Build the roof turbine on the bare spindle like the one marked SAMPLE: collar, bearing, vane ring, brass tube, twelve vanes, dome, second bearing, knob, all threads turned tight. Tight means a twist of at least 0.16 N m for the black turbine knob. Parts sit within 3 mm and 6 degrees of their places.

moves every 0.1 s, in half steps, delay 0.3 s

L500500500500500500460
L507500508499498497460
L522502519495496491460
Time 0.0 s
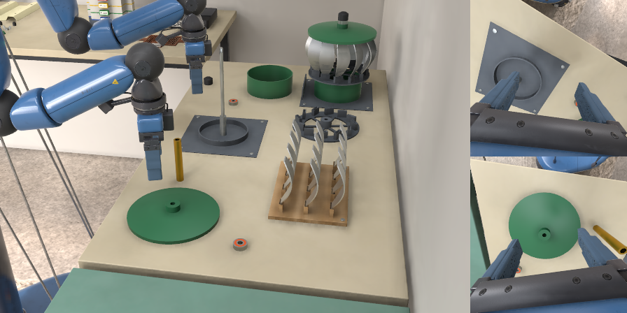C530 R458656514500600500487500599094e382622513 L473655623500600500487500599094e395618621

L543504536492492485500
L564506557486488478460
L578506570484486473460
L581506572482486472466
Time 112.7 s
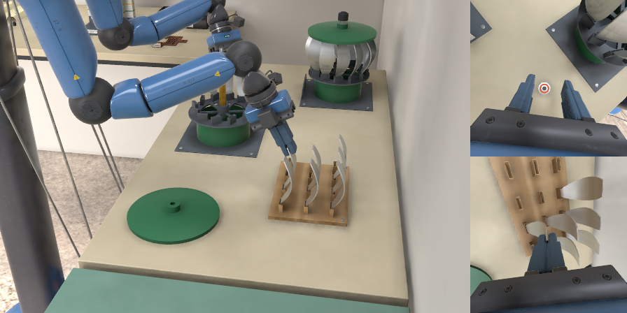C530 R531655527544589492588455484005e428620521 L499662656526587457415499447046e418621636

R501486498
R503470499
R500458504
R493450530500498500500
R484450557
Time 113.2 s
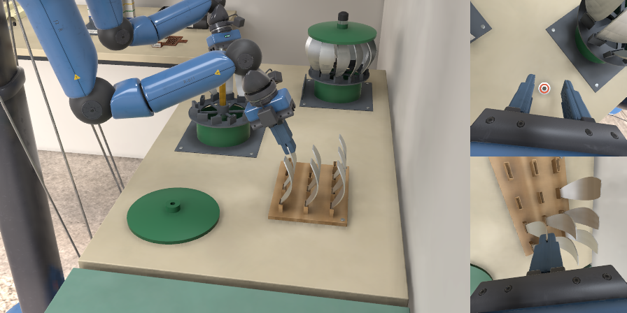C530 R531654527544590492588456484001e428620521 L499662656526587457415499447046e418621636

R475458581498498499500
R469468598499496497500
R467474602
R467474602501496498500
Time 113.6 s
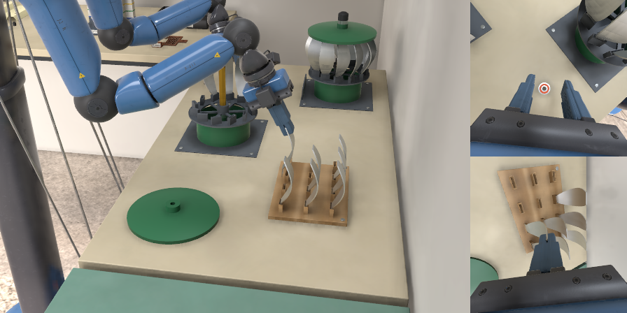C530 R529643533544590493588455484001e430619523 L499662656526587457415499447046e418621636

R469472603
R469474603498496499500
R467476602498496499500
R466478599501496498500
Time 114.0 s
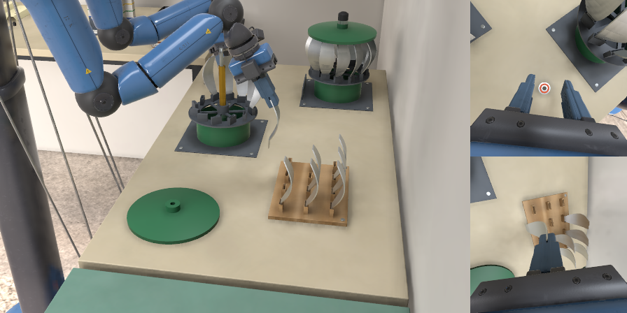C530 R522637555546589493588454487001e430619529 L499662656526587457415499447046e418621636

R471486586
R476498569500498500500
R480504552
R483506541
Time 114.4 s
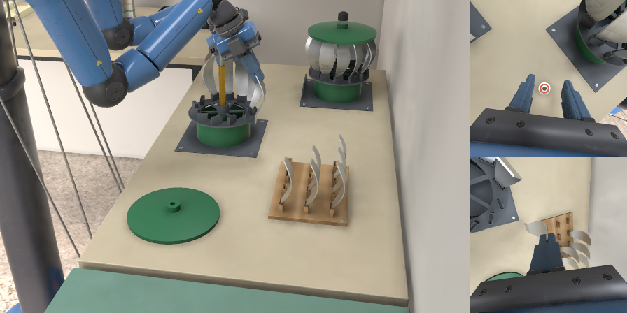C530 R515632575547588493588453489001e431617537 L499662656526587457415499447046e418621636

R489504528
R492502516
R497500507
hold
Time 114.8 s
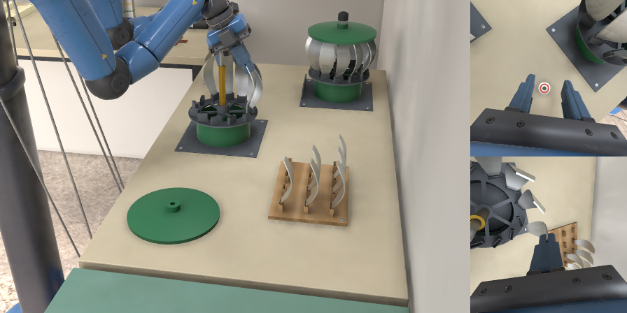C530 R509632590547588494587452490001e431616543 L499662656526587457415499447046e418621636

hold
hold
R500504500
R500506500
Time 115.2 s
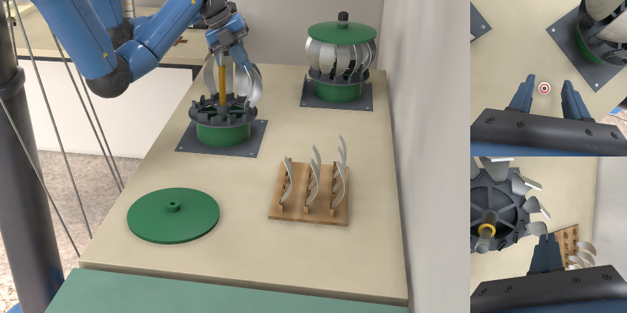C530 R508632593547588494587453490001e431615544 L499662656526587457415499447046e418621636

R498508499
R498510499
R499516502
R500522500
R500522500
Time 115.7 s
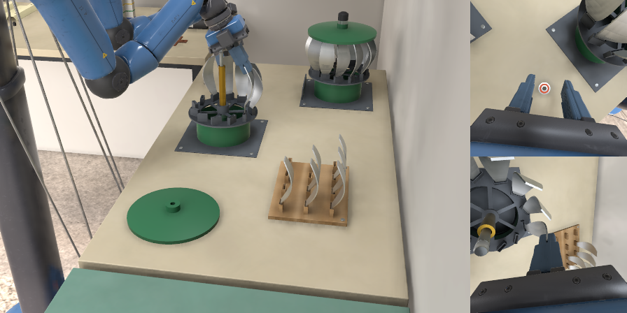C530 R508633593547588494588453490001e431616543 L499662656526587457415499447046e418621636

R500514500
R500506500
hold
hold
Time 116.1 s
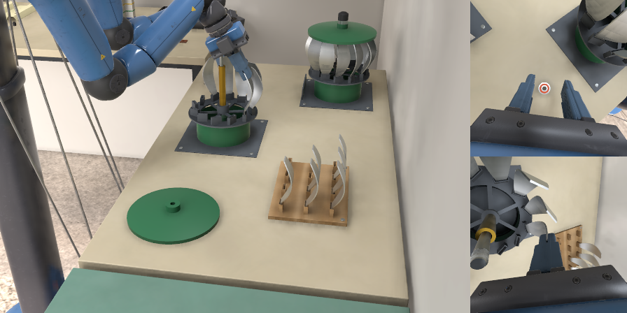C530 R508637593547588494588453490001e430616542 L499662656526587457415499447046e418621636

R503500504500494500500
R505500509500486500500
R508498515500476500500
R512498521500468500500
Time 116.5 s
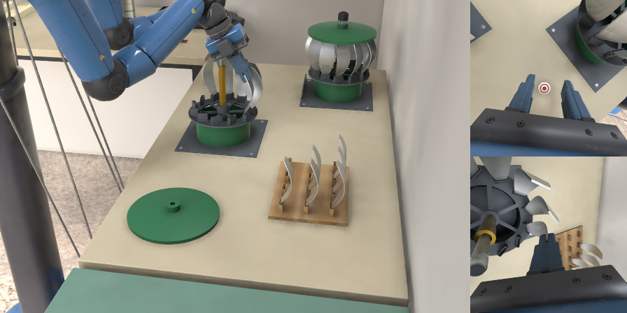C530 R508639593547588494588453490001e430616542 L499662656526587457415499447046e418621636

R513500524501464498500
R512500526502462501500
R510498527502462501500
R506498525501464498500
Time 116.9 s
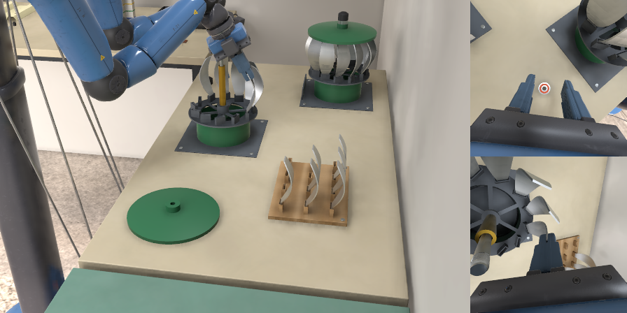C530 R510639596547588502588453506001e430616542 L499662656526587457415499447046e418621636

R504498520500472500500
R503500512500482500512
hold
R499500502500498500500
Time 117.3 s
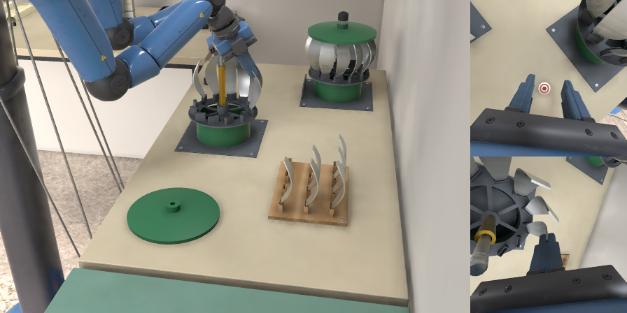C530 R512639602545588516583452530001e432616541 L499662656526587457415499447046e418621636

hold
R498498499
R493490497
R492480489
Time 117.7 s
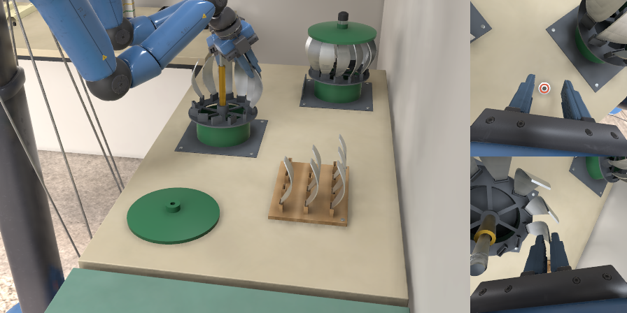C530 R512639604543588520580452537013e432616541 L499662656526587457415499447046e418621636

R506478469500506500500
R524482445499514502500
R544496426500520504500
R561508414500522504500
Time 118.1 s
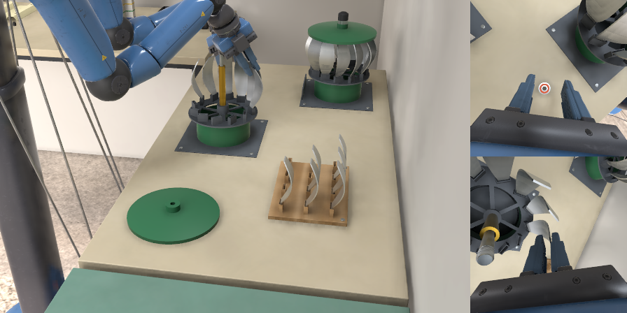C530 R511636603543588520580452537013e432616541 L499662656526587457415499447046e418621636

R568514408499524502500
R567514410499524502500
R565514409499524502500
R564512411499524502500
